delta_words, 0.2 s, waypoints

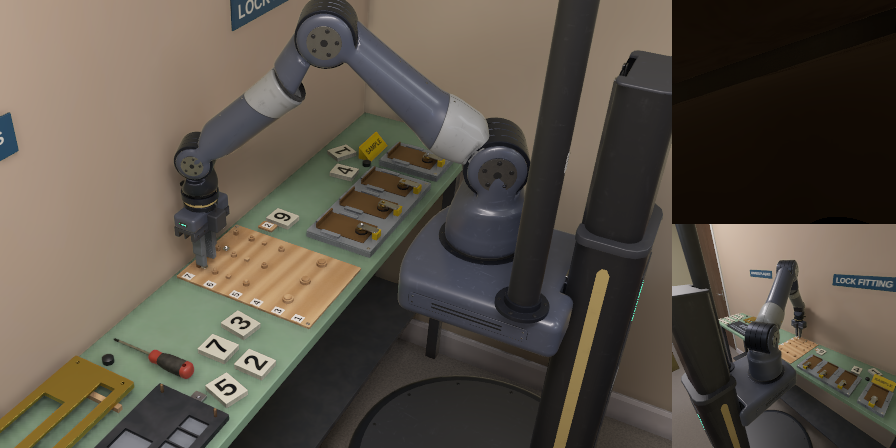R -233 974 1304, 1 100 0, 48 0 88, 19. Base. Camera 1008, 1 57 82, 100 -2 0

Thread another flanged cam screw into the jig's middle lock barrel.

R right 1 down 5 B500500500
